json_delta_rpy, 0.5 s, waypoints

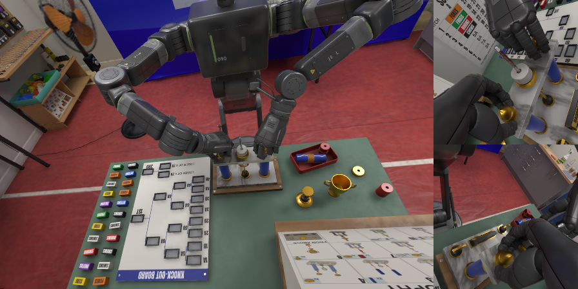R 450 -73 1065, 0 0 -100, -53 85 0, 21, tips 14 28 124, 24 64 125, 7 64 125, -10 40 62, -21 39 56. L 450 78 1065, 0 1 -100, -79 61 1, 20, tips 15 -29 124, 23 -65 126, 5 -64 125, -9 -40 62, -20 -39 56. Base. Camera 831 22 1641, -59 -15 -80, 0 98 -18

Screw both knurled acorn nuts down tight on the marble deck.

{"right": {"position": {"x": 0.1, "y": -0.2, "z": 0.9}, "rotation": {"roll": 0.2, "pitch": -0.4, "yaw": -36.1}, "grip": 0.06, "thumb": {"thumb_x": 2.6, "thumb_y": 18.7, "thumb_z": -6.0}, "index": {"index_x": -2.1, "index_y": -8.5, "index_z": -3.0}, "middle": {"middle_x": -0.4, "middle_y": -8.6, "middle_z": -3.9}, "ring": {"ring_x": 0.1, "ring_y": 0.9, "ring_z": -5.7}, "little": {"little_x": -0.3, "little_y": 1.2, "little_z": -4.1}}, "left": {"position": {"x": 0.4, "y": -0.1, "z": -0.2}, "rotation": {"roll": -0.5, "pitch": -0.3, "yaw": -36.1}, "grip": 0.06, "thumb": {"thumb_x": 0.5, "thumb_y": -17.9, "thumb_z": -5.4}, "index": {"index_x": -1.4, "index_y": 10.6, "index_z": -2.9}, "middle": {"middle_x": 0.1, "middle_y": 7.3, "middle_z": -2.8}, "ring": {"ring_x": -0.2, "ring_y": 0.1, "ring_z": -3.8}, "little": {"little_x": 0.0, "little_y": 0.0, "little_z": -2.9}}}
